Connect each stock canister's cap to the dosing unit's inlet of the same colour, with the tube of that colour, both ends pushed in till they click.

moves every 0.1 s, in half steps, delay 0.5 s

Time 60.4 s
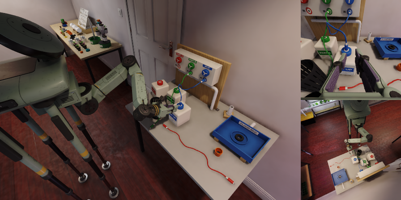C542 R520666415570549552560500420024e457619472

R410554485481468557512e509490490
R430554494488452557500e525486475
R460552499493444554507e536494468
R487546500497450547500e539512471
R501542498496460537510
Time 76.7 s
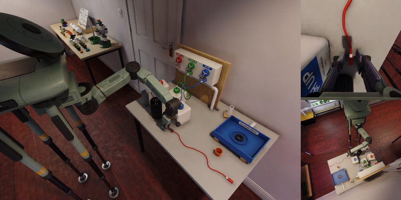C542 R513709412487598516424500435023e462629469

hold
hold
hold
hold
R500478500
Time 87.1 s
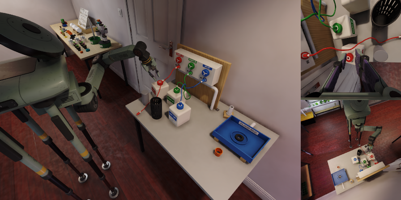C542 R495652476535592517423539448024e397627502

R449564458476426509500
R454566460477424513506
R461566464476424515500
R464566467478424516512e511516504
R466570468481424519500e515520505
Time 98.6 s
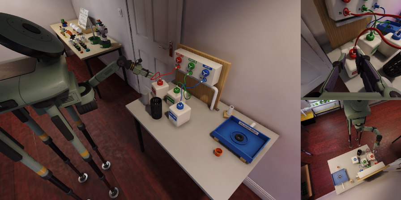C542 R486661506582557496495500400034e358671494

R497500501
hold
hold
hold
hold
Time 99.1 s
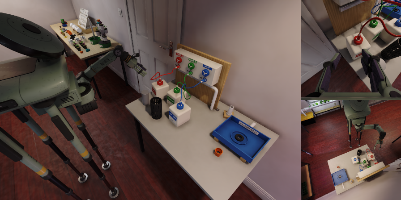C542 R476657511568573497495500400060e356657496

hold
hold
hold
hold
hold
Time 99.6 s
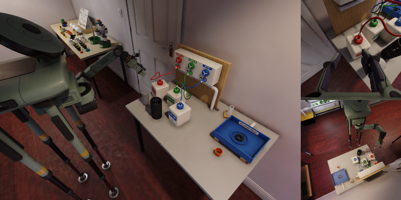C542 R476658511568573497495500400060e356657496

hold
hold
hold
hold
hold
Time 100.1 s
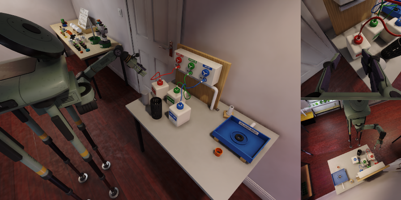C542 R476658511568573497495500400060e356657496

done
